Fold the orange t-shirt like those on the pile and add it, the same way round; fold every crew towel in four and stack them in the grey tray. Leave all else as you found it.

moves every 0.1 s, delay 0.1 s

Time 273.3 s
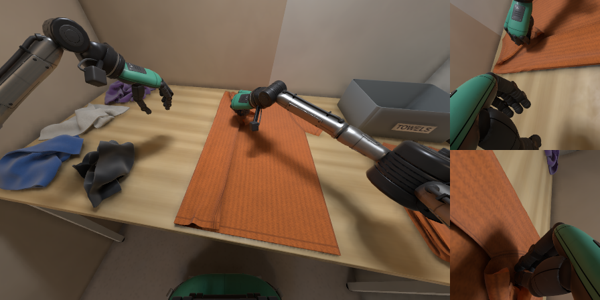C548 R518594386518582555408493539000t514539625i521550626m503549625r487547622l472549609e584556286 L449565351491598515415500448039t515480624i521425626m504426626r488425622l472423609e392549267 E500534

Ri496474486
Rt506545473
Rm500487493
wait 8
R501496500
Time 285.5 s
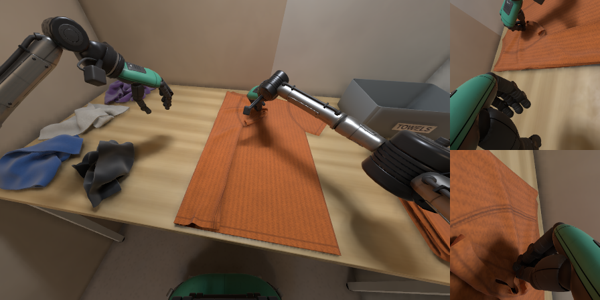C548 R537592394538586533444493582000t515547624i523550626m505549625r488547622l473548610e580552288 L449565351491598515415500448039t515480624i521425626m504426626r488425622l472423609e392549267 E500534

R499500500t507540475i495473486
hold
R500500500
hold
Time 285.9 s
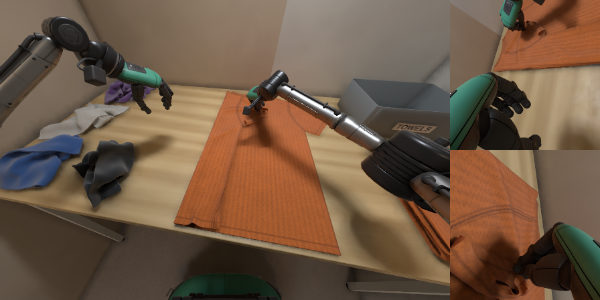C548 R537592394538586533444493582000t513550623i522549625m504549625r488547622l473548610e580552289 L449565351491598515415500448039t515480624i521425626m504426626r488425622l472423609e392549267 E500534

hold
R500501499
hold
hold
hold
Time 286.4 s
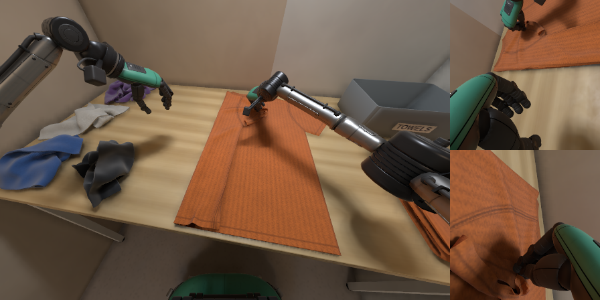C548 R537593394538586533444493582000t513550623i522549625m503549625r488547622l473548610e580553288 L449565351491598515415500448039t515480624i521425626m504426626r488425622l472423609e392549267 E500534

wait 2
R500496501
R500491502
R498482503
R496476504t508539475
R494473505
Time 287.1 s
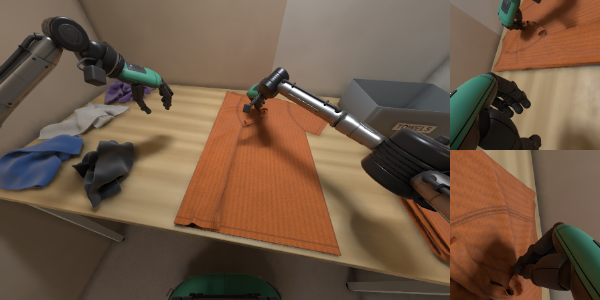C548 R537589395538586533444493582000t513550623i522549625m503549625r488547622l473548610e580551289 L449565351491598515415500448039t515480624i521425626m504426626r488425622l472423609e392549267 E500534

R492473506e490484506
R487473506t502493501i499502500m501502500r500504500l500504500
R485473507
R480476507
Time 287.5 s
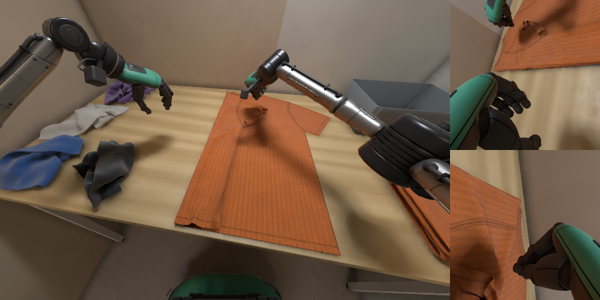C548 R534579397538586533444493582000t513550623i522550626m504549625r488548622l473549610e576546292 L449565351491598515415500448039t515480624i521425626m504426626r488425622l472423609e392549267 E500534

R477476507t503516492i498487495m500495497
R475480506t504523488i498484493m500494496
R476483506t503515493i499489496m500496498
R481487505t502504498i500495498m500499500
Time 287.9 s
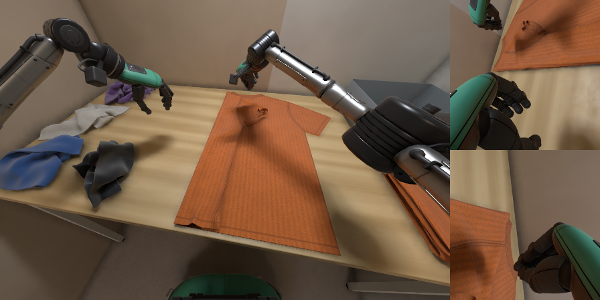C548 R526570400538586533444494582000t513548622i521552626m504550625r488551622l473552610e565540294 L449565351491598515415500448039t515480624i521425626m504426626r488425622l472423609e392549267 E500534

R487492503t501496501i500499500m500501501
R494496501t500496500i500499500
Ri500499500
hold
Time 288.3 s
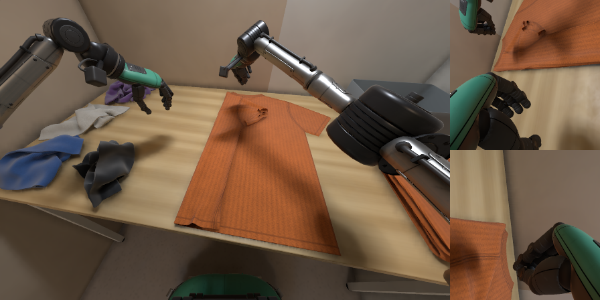C548 R519566402538586533444493582000t514546622i523552626m503550625r488551622l473552610e558537295 L449565351491598515415500448039t515480624i521425626m504426626r488425622l472423609e392549268 E500534

hold
R503501499m499501501l500501500
R508503497t500495501i501504501m499506501r500504500l499505500
R515507494t500485501i500512501m498513501r500508500l499510500
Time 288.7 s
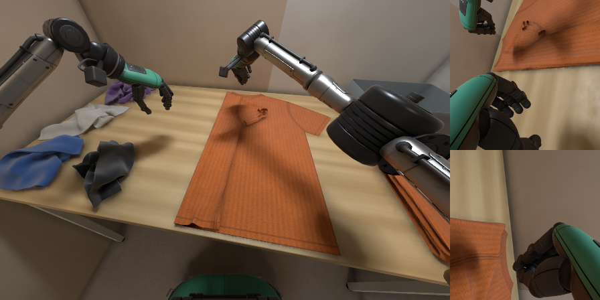C548 R519566402538586533444493582000t513545622i523551626m503550625r488551622l473552610e559537295 L449565351491598515415500448039t515480624i521425626m504426626r488425622l472423609e392549267 E500534

R521511492t500480501i500517501m500515501r500512500l499513500
R524515491t500484501m500513500r500509499l501509500
R525518490i499508499m501507499r500509500l501508500
R522520491t501498500m501503499r500506500e527510492
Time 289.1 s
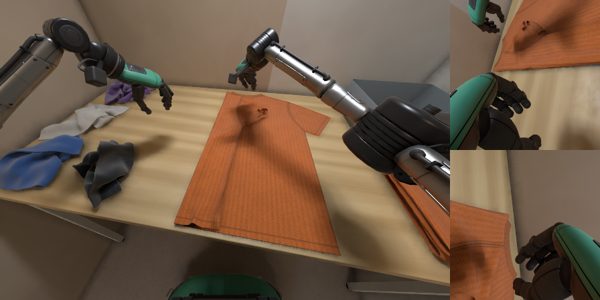C548 R527570399538586534444493582023t513527623i523566627m502566627r488562622l472565610e569542294 L449565351491598515415500448039t515480624i521425626m504426626r488425622l472423609e392549267 E500534

R520521492t501500500
R516522493m501500500
R512523494t501501501m501499500
R507524496i499499500
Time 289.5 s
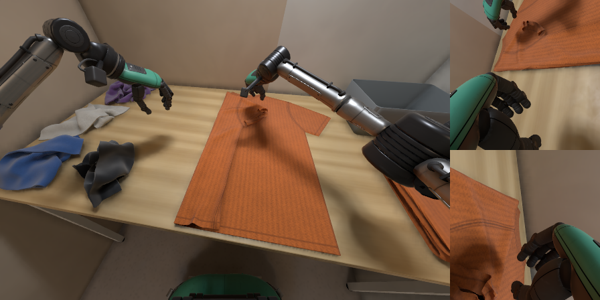C548 R535579395538586533444493582028t514525624i522568626m503569626r488568622l473569610e578546291 L449565351491598515415500448039t515480624i521425626m504426626r488425622l472423609e392549267 E500534

R504525497
R502525497i499499499
R501523498
R501517499
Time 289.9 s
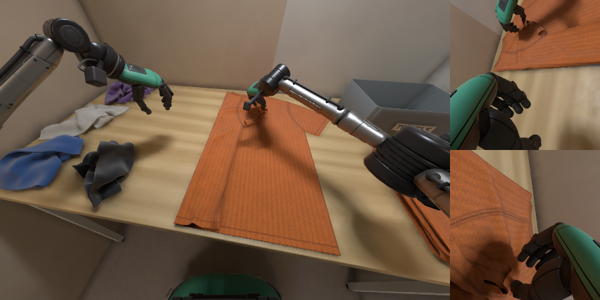C548 R537589394538586533444493582026t515526624i521567626m504568626r488568622l473570610e581551289 L449565351491598515415500448039t515480624i521425626m504426626r488425622l472423609e392549267 E500534

R500510500
R500504500
hold
hold
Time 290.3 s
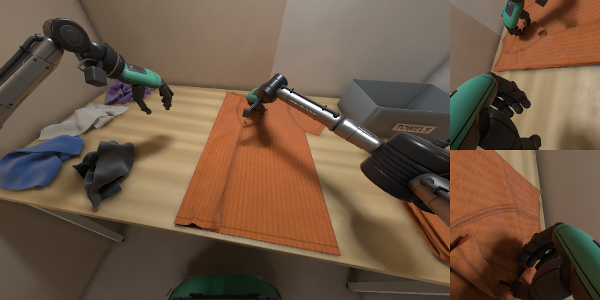C548 R537594394538586533444493582026t515526624i521567625m504568626r488568622l473570610e580553288 L449565351491598515415500448039t515480624i521425626m504426626r488425622l472423609e392549267 E500534

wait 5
Rt500505500i500496500m500494500r500495500l500495500
hold
Rt500505500i500496500m500494499r500495500l500494500
Rt500504500i500496500m500494499r500495500l500494499
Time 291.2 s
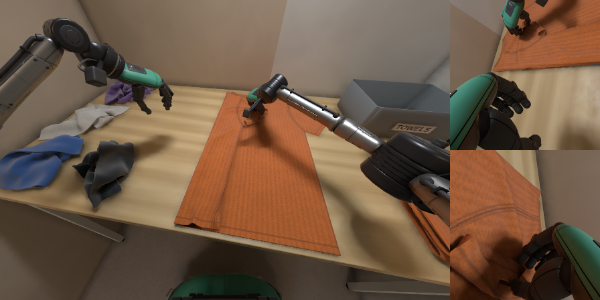C548 R537594394538586533444493582019t515529624i521564625m504563626r488564622l473566610e580553288 L449565351491598515415500448039t515480624i521425626m504426626r488425622l472423609e392549267 E500534

Rt500504500i500496500m500495500r500495500l500494500
Rt500504500i500496500m500495500r500495500l500494500
Rt500505500i500496500m500495500r500495500l500495500
Rt500505500i500496500m500495500r500495500l500494500
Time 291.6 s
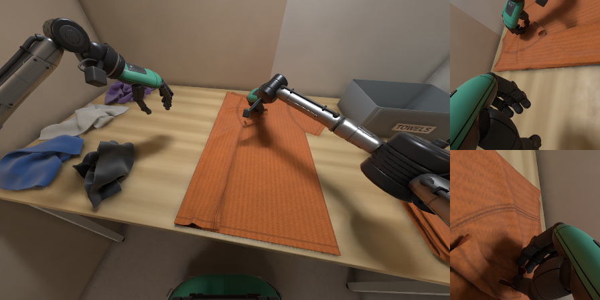C548 R537594394538586533444493582009t515534624i521560625m504557625r488558622l472559610e580553288 L449565351491598515415500448039t515480624i521425626m504426626r488425622l472423609e392549267 E500534

Rt500505500i500495500m500495500r500495500l500494500
Rt500505500i500495500m500495500r500495500l500494500
Rt500505500i500495500m500495500r500495500
Rt500506500i500495500m500495500r500495500
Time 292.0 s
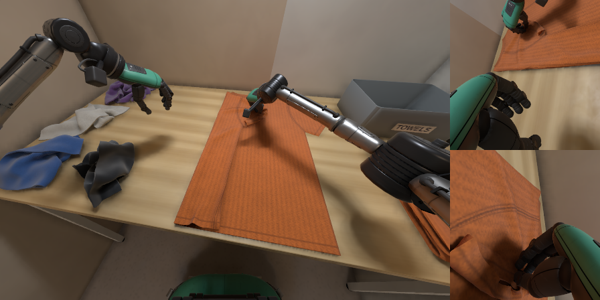C548 R537594394538586533444493582000t515539625i521555625m504552626r488552622l472551610e580553288 L449565351491598515415500448039t515480624i521425626m504426626r488425622l472423609e392549267 E500534

Rt500507499i500495499
hold
Rt502521492i499490496m501492496
Rt504536482i498482492m502487493
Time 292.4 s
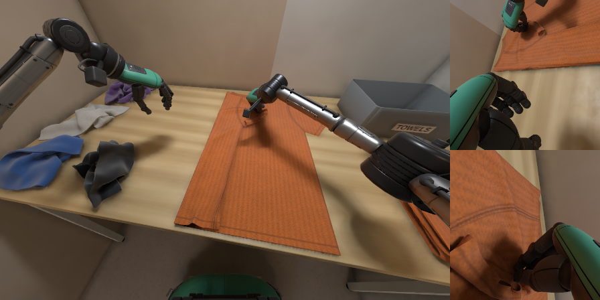C548 R537594394538586533444493582000t515540626i521550625m503550627r488547622l472549609e580553288 L449565351491598515415500448039t515480624i521425626m504426626r488425622l472423609e392549267 E500534

Rt506545471i498476487m502484490
Rt506543473
Rm504486491
R500499500
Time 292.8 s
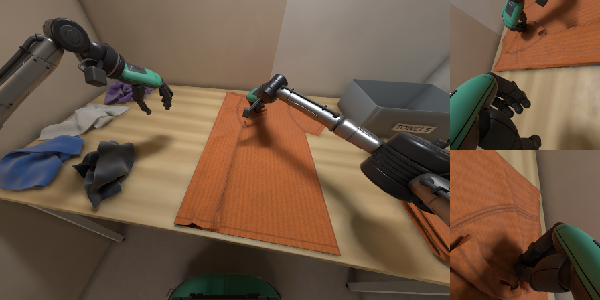C548 R537594394538586533444493582000t515547624i521552626m503549627r488547622l472549609e580553288 L449565351491598515415500448039t515480624i521425626m504426626r488425622l472423609e392549267 E500534

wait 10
R500496500
R500491501
R498483503
R497478504
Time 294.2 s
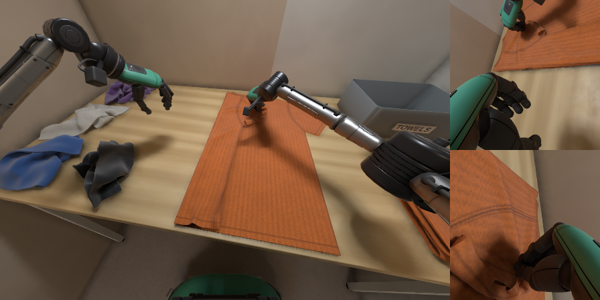C548 R537593394538586533444493582000t515547624i521552626m502549627r488547622l472549609e580553289 L449565351491598515415500448039t515480624i521425626m504426626r488425622l472423609e392549267 E500534

R495475505
R493475506
R489477506
R487478506
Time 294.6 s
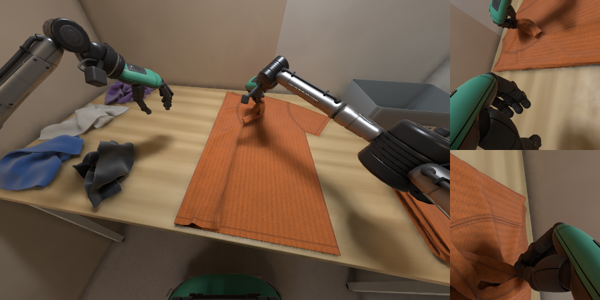C548 R535584396538586533444493582000t515547624i521552626m502549627r488547622l472549609e577549291 L449565351491598515415500448039t515480624i521425626m504426626r488425622l472423609e392549268 E500534

R483480506
R482481507
R485487505
R490491503
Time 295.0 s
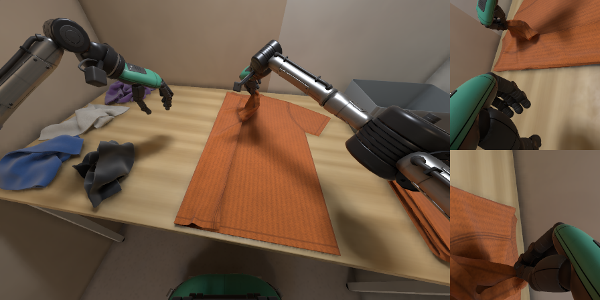C548 R528574399538586533444493582000t515547624i521552626m502549627r488547622l472549609e570544293 L449565351491598515415500448039t515480624i521425626m504426626r488425622l472423609e392549267 E500534

R495496501
hold
hold
hold
hold
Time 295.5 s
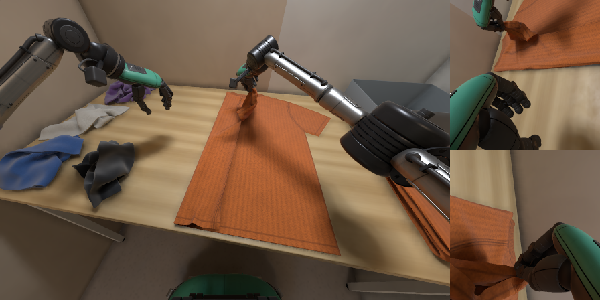C548 R526573400538586533444493582000t515547624i521552626m502549627r488547622l472549609e567543294 L449565351491598515415500448039t515480624i521425626m504426626r488425622l472423609e392549267 E500534

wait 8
R499497500501499500500
R497494500501498500500
R494489501503495500500e503494500
R490485501505493499500e504494500
R487481502506490499500
